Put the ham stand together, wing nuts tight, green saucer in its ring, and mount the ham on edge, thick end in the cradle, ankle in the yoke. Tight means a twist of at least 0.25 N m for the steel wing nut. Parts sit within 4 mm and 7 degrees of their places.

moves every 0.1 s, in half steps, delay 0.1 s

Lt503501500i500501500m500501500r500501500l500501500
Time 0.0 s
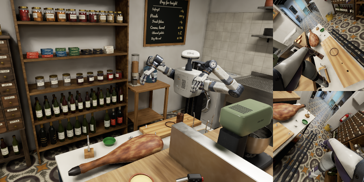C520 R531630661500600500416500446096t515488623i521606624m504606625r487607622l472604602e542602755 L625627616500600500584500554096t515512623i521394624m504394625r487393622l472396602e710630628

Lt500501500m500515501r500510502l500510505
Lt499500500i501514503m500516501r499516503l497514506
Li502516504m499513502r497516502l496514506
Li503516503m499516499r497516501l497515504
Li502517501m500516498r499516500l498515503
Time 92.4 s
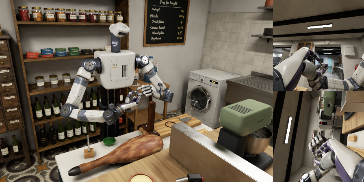C520 R503609539526440575596511475013t515527624i515566625m507544572r490541563l478540556e394648546 L508607540403520486509582557021t515478624i516429625m506455563r490458556l478458551e568646634

R494512483r500500502
R493516481m500500501l501500502 L503502505499500498500
R491520476m500500501 L516510539499498489500
R490524469r500499501 L533518575499496478500
R490526469 L544520592499496474500e548462601
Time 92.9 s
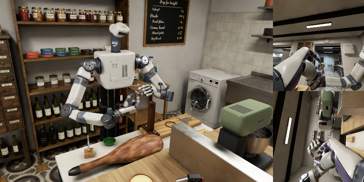C520 R501613533526440575596511475012t515527624i515566625m506544573r490541565l479540559e394648546 L510609545404525485513582556021t515478624i516429625m506455563r490458556l478458551e570645638

R491524471 L544520592499498474500e543454601
R493516481l500499500 L541520591499498474500e533450604
R496506491 L541522591499496474500t504479495r500499499e525442610
L541524591498496472500e519432610
L539526592498498472500e507430605
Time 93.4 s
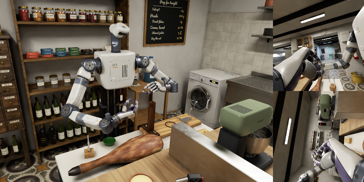C520 R499618528526440575596511475012t515527624i515566625m506544574r490540566l479539559e395648545 L522616570415548480530577556021t516478624i516429625m506455563r490457556l478458551e580633667

L537532587497498470500e489446598
L534540581497498466500e468470591
L528546573499496465500t501479494e453490579
L524552564499496465500e451494570
L519556555498496463500
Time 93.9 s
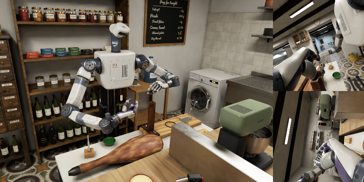C520 R499618528526440575596511475012t515527624i515566625m506544574r490540566l479539559e395648545 L532627592433571476550566556021t517478624i516429625m506455563r490457556l478458551e575621693

L515558546498494463500
L509562538498494463500
L504564531498496463500
L499566521499496465500t500479495i502521494e470490530
L494570512501494464500
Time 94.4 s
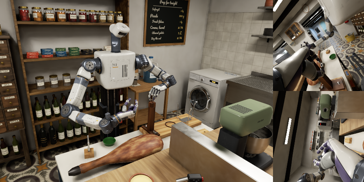C520 R499618528526440575596511475012t515527624i515566625m506544574r490540566l479539559e395648545 L535644603462588472566547558021t517478624i516429625m506455563r490457556l478458551e561620707

L489574501498494463500
L485576492498494463500
L478580482498494463500
L474582473498496463500e492538484
L472584469496496464500e467564476
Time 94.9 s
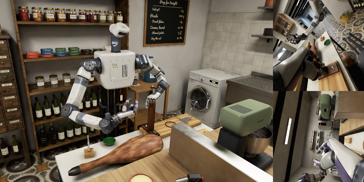C520 R499618528526440575596511475012t515527624i515566625m506544574r490540566l479539559e395648545 L532666601495595470576524561021t516478624i515429625m506455563r490457556l478458551e558620709

L470588465496494464500e439582474
L469586466496494464500e417586473
L469580468497494466500e408576475
L482548480499496478500
L495516494500500491500
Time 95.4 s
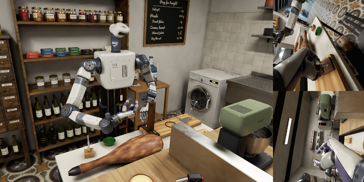C520 R499618528526440575596511475012t515527624i515566625m506544574r490540566l479539559e395648545 L525688592526591468576501565021t516478624i515429625m506455563r490457556l478458551e541641702

hold
hold
hold
hold
hold
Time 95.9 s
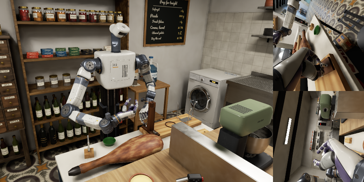C520 R499618528526440575596511475012t515527624i515566625m506544574r490540566l479539559e395648545 L525689592528591468577500564021t516478624i515429625m506455563r490457556l478458551e538642701

hold
hold
L500504500
L500508500
L502508499498502501500
L503508501
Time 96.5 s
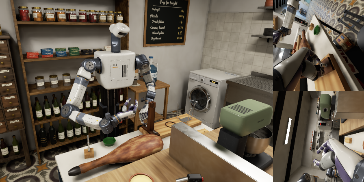C520 R499618528526440575596511475012t515527624i515566625m506544574r490540566l479539559e395648545 L526690592528591468577499564021t516478624i515429625m506455563r490457556l478458551e538642701

L503508501
L501510502500502500500
L500508500
L500508500
hold
